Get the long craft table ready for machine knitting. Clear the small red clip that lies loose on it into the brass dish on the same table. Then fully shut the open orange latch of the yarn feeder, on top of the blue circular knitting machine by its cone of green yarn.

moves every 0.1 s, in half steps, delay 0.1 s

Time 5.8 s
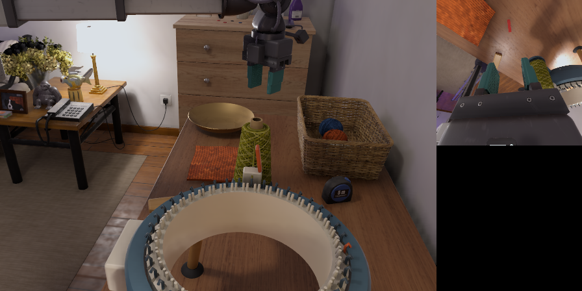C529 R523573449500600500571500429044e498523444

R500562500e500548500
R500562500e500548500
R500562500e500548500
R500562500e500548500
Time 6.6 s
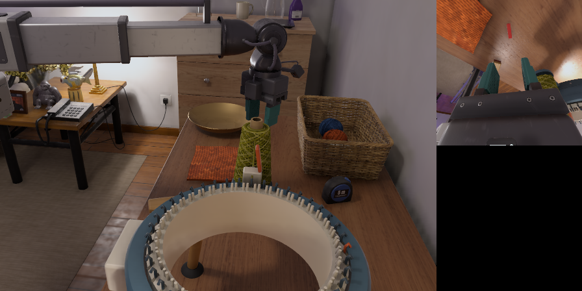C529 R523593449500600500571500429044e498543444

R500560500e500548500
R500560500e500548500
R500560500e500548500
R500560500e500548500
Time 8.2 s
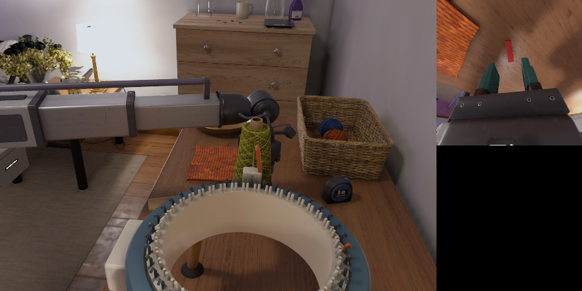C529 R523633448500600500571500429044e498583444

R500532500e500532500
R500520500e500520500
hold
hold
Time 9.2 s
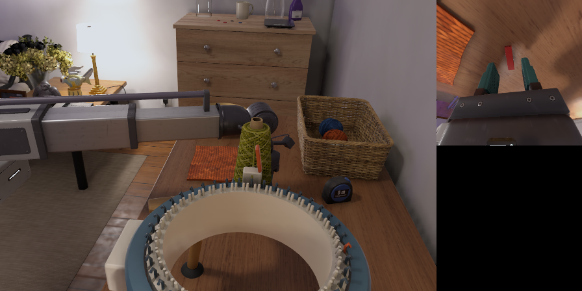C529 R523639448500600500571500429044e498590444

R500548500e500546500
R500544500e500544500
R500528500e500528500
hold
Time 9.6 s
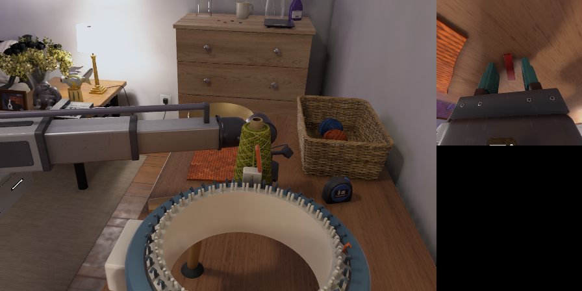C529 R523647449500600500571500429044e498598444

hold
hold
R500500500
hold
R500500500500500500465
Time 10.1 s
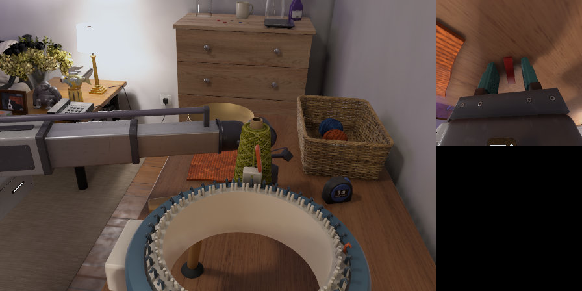C529 R523648449500600500571500429044e498600444

hold
hold
hold
hold
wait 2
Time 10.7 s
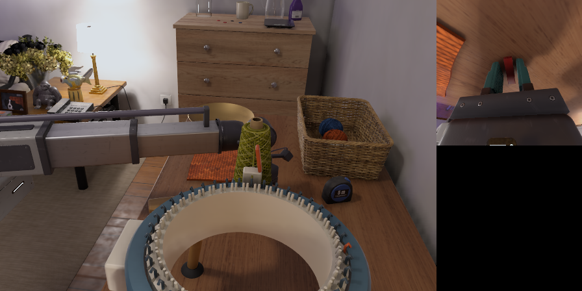C529 R523649449500600500571500429024e498600444

hold
hold
hold
R500500500500500500494
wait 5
R500498500
R500486500e500486500
R500468500e500468500
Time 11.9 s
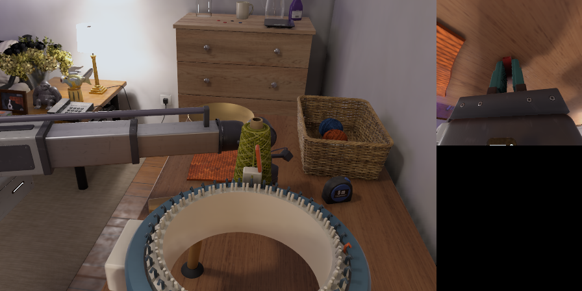C529 R523648449500600500571500429014e498600444

R500450500e500456500
R500440500e500450500
R500438500e500452500
R500442500e500452500
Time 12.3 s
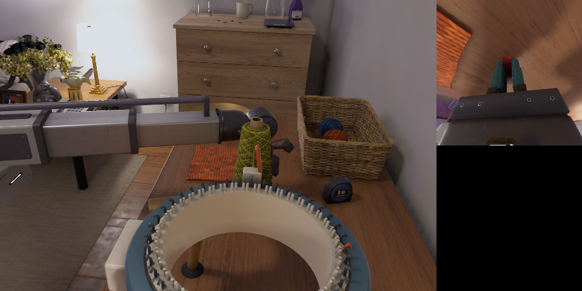C529 R523641449500600500571500429014e498592444

R500450500e500452500
R500468500e500468500
hold
hold
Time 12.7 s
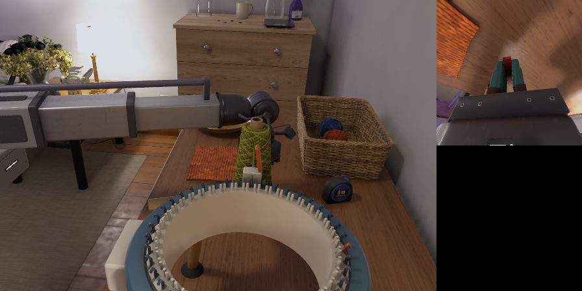C529 R523631448500600500571500429014e498583444

hold
hold
R495500529500508500500
R488500560500514500500
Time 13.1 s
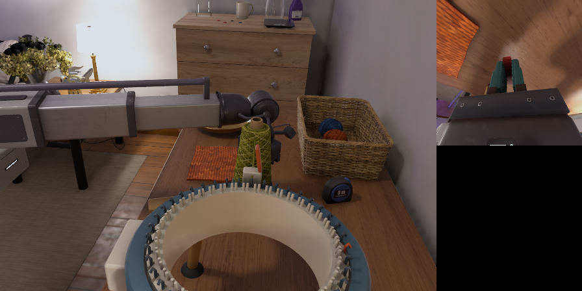C529 R523632449500600500571500429014e498583444

R483500590500520500500
R480500605500522500500
R479500613502524500500
R477500615502526500500
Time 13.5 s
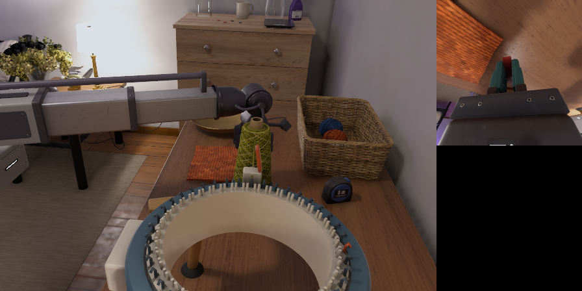C529 R520632464500600499561499421014e496583458

R477500615502526500500
R479500615500526500500
R479500615500524502500
R479500615500524502500
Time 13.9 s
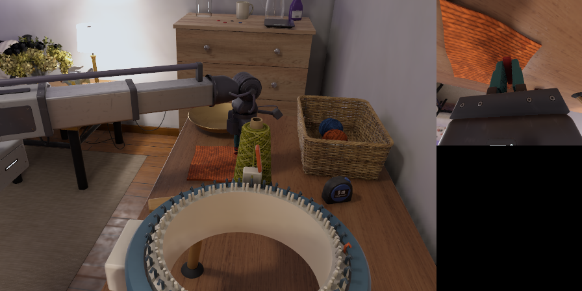C529 R516632487501600500546499411014e492583478

R477500615502524500500
R477500615502526500500
R479500615502526500500
R479500615500526500500
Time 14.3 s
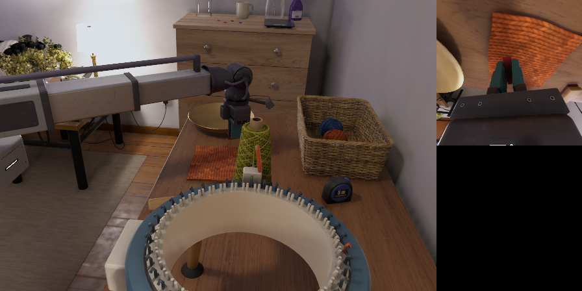C529 R511632510500600500530500405014e489583498

R479500613500524500500
R479500613502524500500
R479500615502526500500
R477500613500526500500
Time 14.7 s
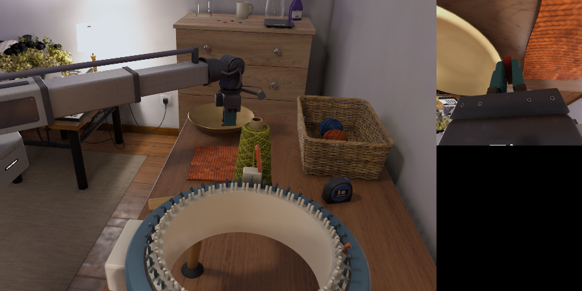C529 R507632533500600500512500401014e486583519

R477500615500524500500
R479500613502524500500
R483500590502520500500
R489500565502514500500
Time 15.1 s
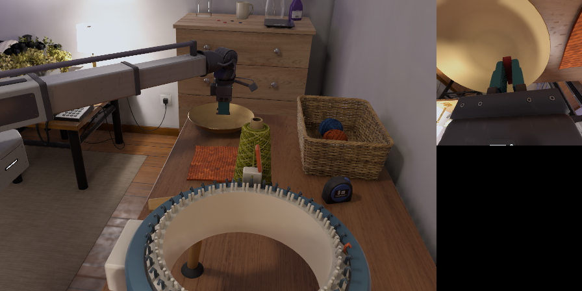C529 R502632556500600500495500400014e483583540

R494500537500508500500
hold
hold
hold
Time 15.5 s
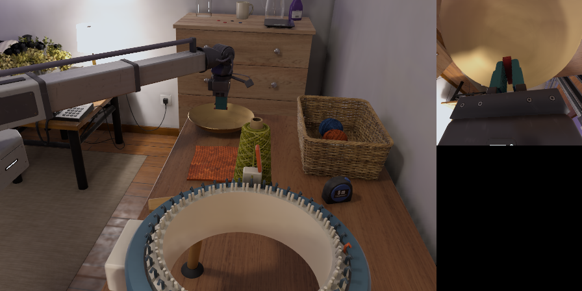C529 R501632565500600500488500401014e482583548

R500504500
R500516500e500518498
R500536500e500532498
R500552500e500546498
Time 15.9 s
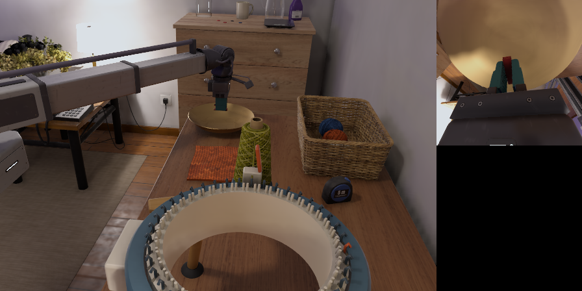C529 R501634565500600500488500401014e482584548

R500558500e500550498
R500558500e500548500
R500552500e500548500
R500538500e500538500
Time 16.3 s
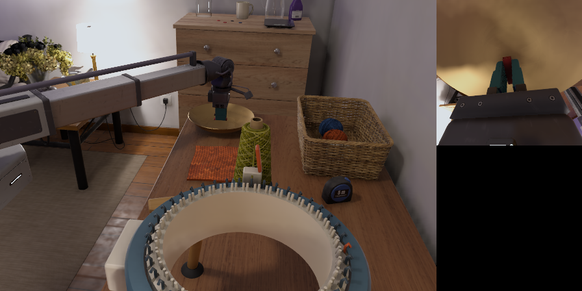C529 R501644565500600500488500401014e482594548

hold
hold
hold
hold
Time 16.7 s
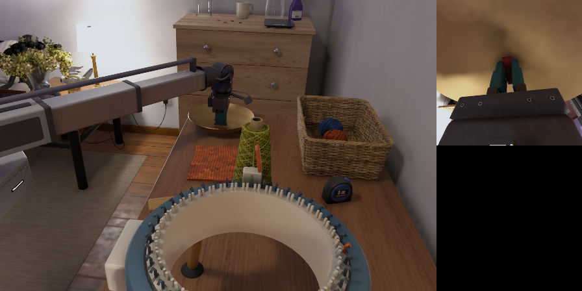C529 R501647565500600500488500401014e482599548

hold
R500500500500500500513
hold
hold
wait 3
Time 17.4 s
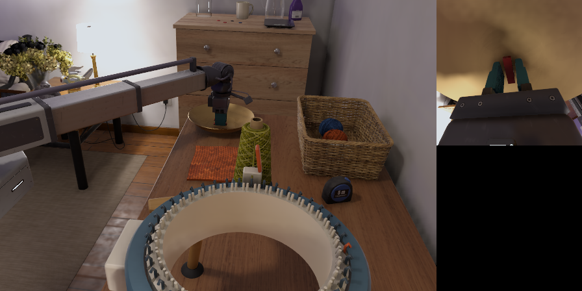C529 R501647565500600500488500401027e482598548

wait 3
R500494500e500494500
R500484500e500484500
R500472500e500472500
R500464500e500464500
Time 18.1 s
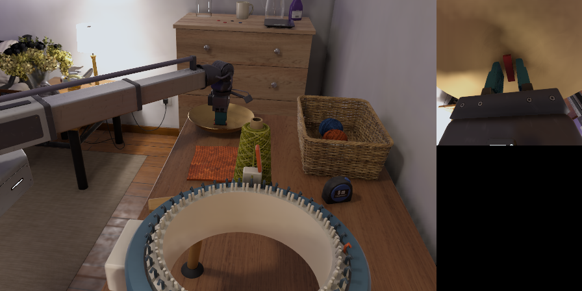C529 R501645565500600500488500401027e482597548

R500456500e500458500
R500446500e500454500
R500438500e500452498
R500438500e500452498
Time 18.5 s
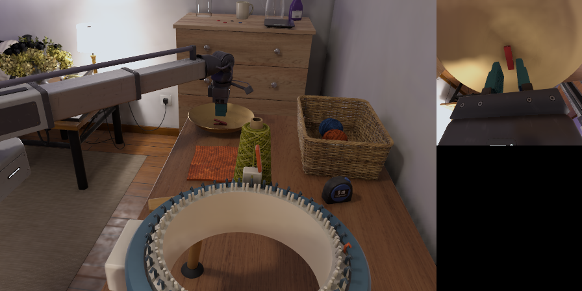C529 R501636565500600500488500401027e482589548

R500438500e500452500
R500440500e500452500
R500438500e500452500
R500438500e500452500
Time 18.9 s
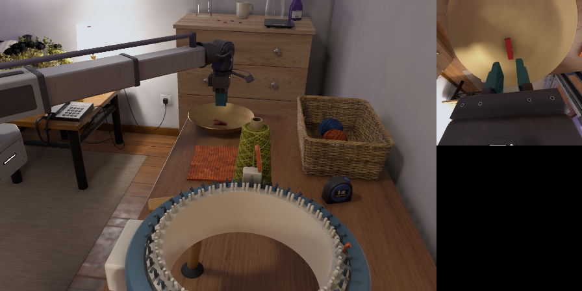C529 R501626565500600500488500401027e482579548

R500438500e500452500
R500438500e500452500
R500438500e500452500
R500438500e500452500
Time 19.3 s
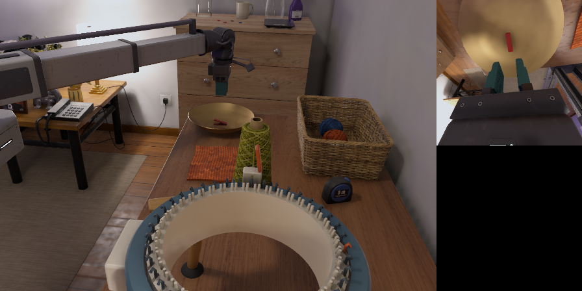C529 R501616565500600500488500401027e482569548

R500440500e500452500
R500440500e500452500
R500438500e500452500
R500440500e500452500
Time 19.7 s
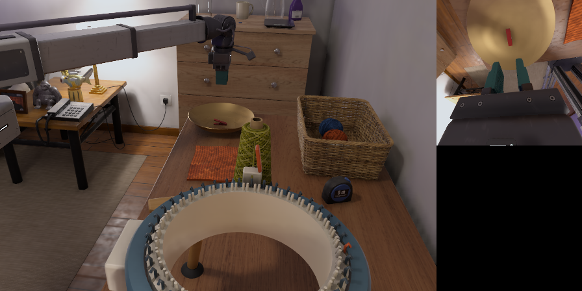C529 R501606565500600500488500401027e482559548

R500438500e500452500
R500440500e500452500
R500440500e500452500
R500438500e500452500
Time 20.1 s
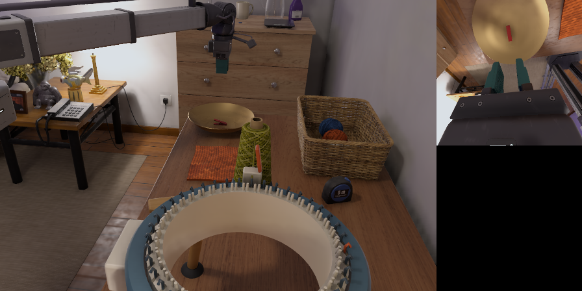C529 R501596565500600500488500401027e482549548

R500440500e500452500
R500444500e500452500
R500450500e500452500
R500460500e500460500
